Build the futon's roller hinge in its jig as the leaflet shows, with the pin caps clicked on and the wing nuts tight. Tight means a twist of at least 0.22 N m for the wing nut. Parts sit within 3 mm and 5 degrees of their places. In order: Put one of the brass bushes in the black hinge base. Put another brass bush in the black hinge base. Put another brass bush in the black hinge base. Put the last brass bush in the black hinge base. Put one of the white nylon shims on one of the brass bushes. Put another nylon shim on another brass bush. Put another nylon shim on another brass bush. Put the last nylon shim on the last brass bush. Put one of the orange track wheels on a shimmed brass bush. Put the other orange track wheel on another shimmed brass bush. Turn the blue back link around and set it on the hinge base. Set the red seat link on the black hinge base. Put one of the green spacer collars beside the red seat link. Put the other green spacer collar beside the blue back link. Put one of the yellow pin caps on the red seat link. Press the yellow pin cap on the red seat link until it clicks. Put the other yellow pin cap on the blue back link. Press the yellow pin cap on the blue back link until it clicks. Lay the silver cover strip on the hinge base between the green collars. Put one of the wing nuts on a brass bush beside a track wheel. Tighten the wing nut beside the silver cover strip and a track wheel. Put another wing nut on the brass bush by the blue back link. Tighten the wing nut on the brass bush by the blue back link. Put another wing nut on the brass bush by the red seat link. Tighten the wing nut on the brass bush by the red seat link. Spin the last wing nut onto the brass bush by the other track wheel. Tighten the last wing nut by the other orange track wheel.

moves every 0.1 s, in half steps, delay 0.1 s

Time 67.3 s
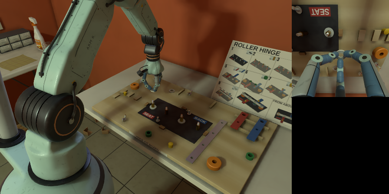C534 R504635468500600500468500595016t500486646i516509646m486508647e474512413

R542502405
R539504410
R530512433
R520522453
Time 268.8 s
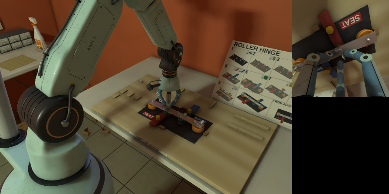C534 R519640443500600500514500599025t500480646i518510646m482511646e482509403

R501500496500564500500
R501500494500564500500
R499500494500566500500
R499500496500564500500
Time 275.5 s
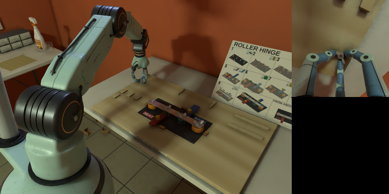C534 R486650514500600500438500578028t500478647i519511647m481511646e467548440

hold
Rt500505500i496498500m504498500
hold
Rt500505500
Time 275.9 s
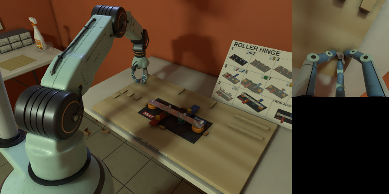C534 R486650514500600500438500578024t500480647i517510646m482510646e467547440

Rt500505500i496497500m504498500
Rt500505500i496497500m504498500
Rt500505500m504498500
Rt500500499i501500500m505497500
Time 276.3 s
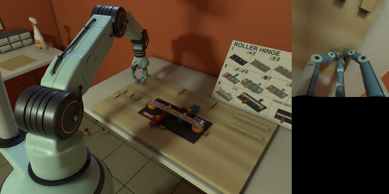C534 R486650514500600500438500578015t500485647i514508647m486508647e467547440

Rt500499500m505497500
Rt500502499i498499499m501499499
Rt500506498i493496497m505497497
Rt500508497i490495496m507496496
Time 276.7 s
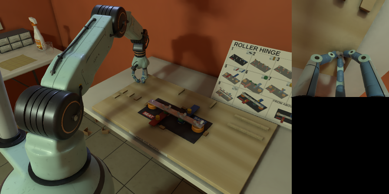C534 R486650514500600500438500578014t500486647i515508647m488507647e467547440

Rm507496496
hold
hold
R500482500
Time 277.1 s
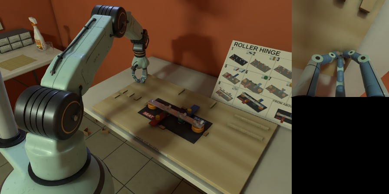C534 R486650514500600500438500578012t500486647i514508647m489506646e467547440

R501460496
R507436477
R514424454
R519432428
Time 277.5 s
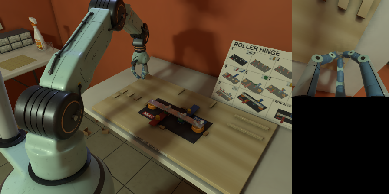C534 R488638509500600500438500578012t500486647i514508647m489506646e467536434

R523452409
R528470395
R529484392
R529494392
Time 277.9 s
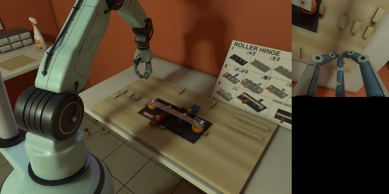C534 R493631491500600501438499578012t500486647i514508647m489506646e468521424

R529500392
R528504394i492494496m506497497
R527506399
R522508415
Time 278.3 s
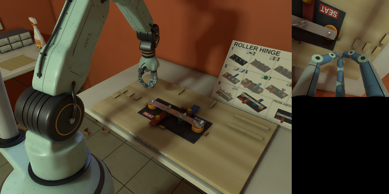C534 R500631465500600501438499578012t500486647i514508647m489506646e471508409

R516512432
R510518461
R506520483
R501514496
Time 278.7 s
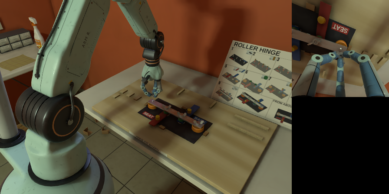C534 R502634455500600500438500578012t500486647i514508647m489506646e473506406

hold
hold
hold
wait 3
R500506502496498499500
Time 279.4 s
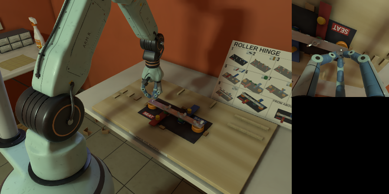C534 R502635455500600500438500578012t500486647i514508647m489506646e473507406

R500512502494498501500
R500516502
R500516500m505497497
R500514498
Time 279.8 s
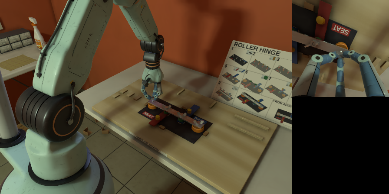C534 R502638455499600497437502578012t500486647i514508647m489506646e474509409

R500512500
R500510500
R500506500500508500500
R502502500500540500500t499507497m504498498
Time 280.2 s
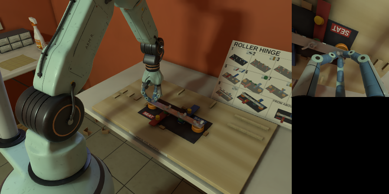C534 R502640455499600497438502578012t500486647i514508647m489506646e475510410

R502502500500574500500
R500502498500590500500
R500502498502586500500
R500502500502558500500
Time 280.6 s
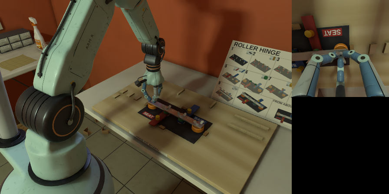C534 R502640455498600498492502600012t500486647i514507647m490507646e475510409

hold
hold
hold
R496500501501502496500t500504499i495498498m502498500
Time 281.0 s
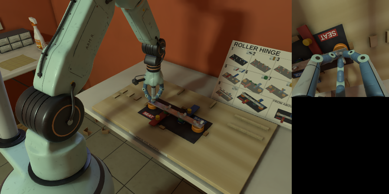C534 R502640455497600499502501600012t500486647i514507647m490507646e475510409

R494498501503502495500t500501500i499500500m501500500
R495496503503500496500t500498500i502501500m498501500
R497494504t500496499i504502500m497503499
R496492507t500489499i510505499m491506499
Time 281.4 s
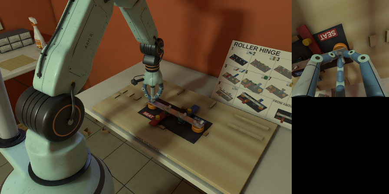C534 R502639455500600500502500600015t500484648i515508647m488507646e474509408

R498492510t500485499i510506500m485509500
R498494510t500486499i508505500m485509500
R498496508t500490499m491505501
Rt500499500m498501501
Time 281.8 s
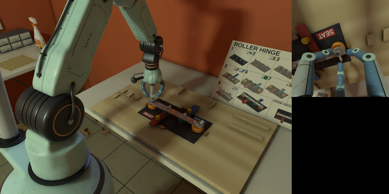C534 R501638457500600500502500600044t500468646i524514647m474515646e474509409

R502500502t500503501m502499501
hold
R500500500t500503500
hold
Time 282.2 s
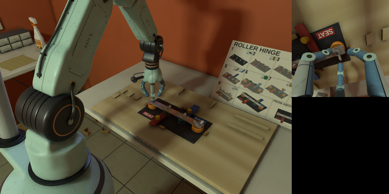C534 R502638457500600500502500600043t500470647i525514647m475515647e474509409

hold
Rt500502500
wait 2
R484500507500498500500
R470500514500496500500t500502499
R470500525500496500500
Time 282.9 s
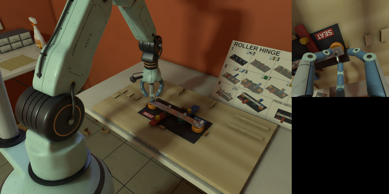C534 R500638458500600500501500600043t500470647i525514647m475515647e473509409

R483500533500496500500
R499500536500496500500
R513502535500494500500
R525502526500494500500t500504499
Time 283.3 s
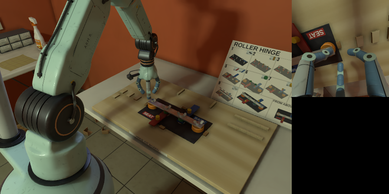C534 R497638465500600500498500600043t500470647i525514647m475515647e471510412

R534500513502496500500
R536500495502496500500t500503499
R532500482500494500500
R521502470500494500500t500499500
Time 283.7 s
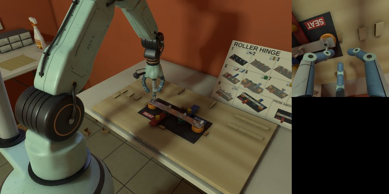C534 R504638466500600500494500600040t500474646i525514647m475515647e474513413

R507502465500496500500
R492502462500496500500t500496502
R478500469500494500500t500495502
R466502479500494500500t500493502
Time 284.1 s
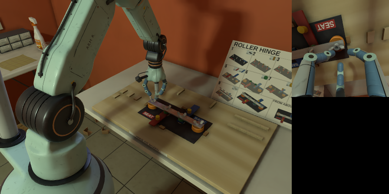C534 R504638459500600500491500600039t500476645i525514647m475515647e475511410

R460502494500496500500t500493502
R461502510498496500500
R468500524500496500500
R483500533500494500500
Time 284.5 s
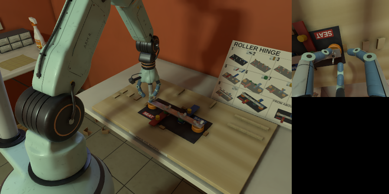C534 R497638459500600500487500599045t500467648i525514647m475515647e472509410

R499500536t500503499
R511500535500496500500t500504499
R525500528500494500500t500506499
R534500513t500506498
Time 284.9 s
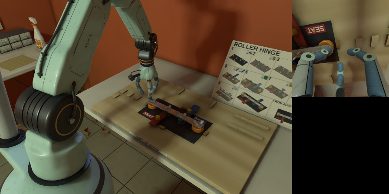C534 R497638466500600500483500599045t500466648i525514647m475515647e471511413

R537500499502496500500t500506498
R532500482502494500500
R525502470500494500500
R509502465500494500500t500498501
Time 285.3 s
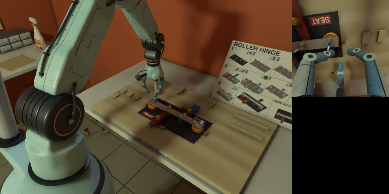C534 R504638465500600500480500598040t500475645i525514647m475515647e475513413

R494502462
R478500469500496500500t500495502
R468502477500494500500t500493502
R461500492500494500500t500493502
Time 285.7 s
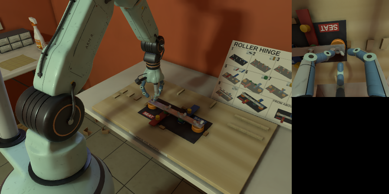C534 R501639458500600501475499597041t500473646i525514647m475515647e474509409

R460500508498496500500t500495501
R468500524498496500500
R481502533500496500500t500501500
R497502536500496500500t500503500
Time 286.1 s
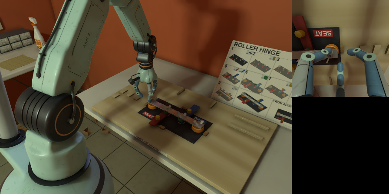C534 R494639461500600500472500596046t500466648i525514647m475515647e471509411

R511500535500496500500t500505499
R523500527502494500500t500506499
R534500515502494500500t500507498
R537500498500494500500
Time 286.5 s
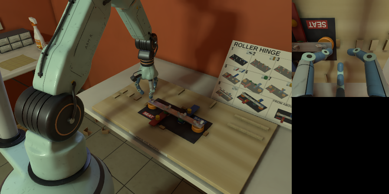C534 R498639467500600500468500595042t500471647i525514647m475515647e472512414

R534500485t500503499
R522502472500496500500
R512502464500494500500t500498501
R495502464500494500500t500496502
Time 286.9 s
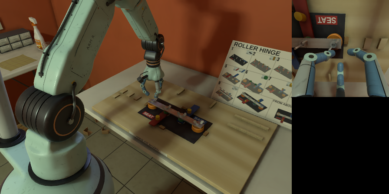C534 R503639463500600500466500594039t500477645i525514647m475515647e475512412

R481502465500494500500t500494502
R468502477500496500500t500493502
R461500490500496500500t500493502
R462500506500496500500t500496501
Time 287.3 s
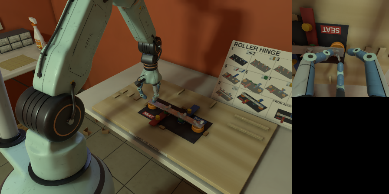C534 R498639457500600500462500592044t500469647i525514647m475515647e472508409

R467500522500496500500t500499500
R481500533500496500500t500502499
R494500538500494502500
R509502535500494502500t500505499
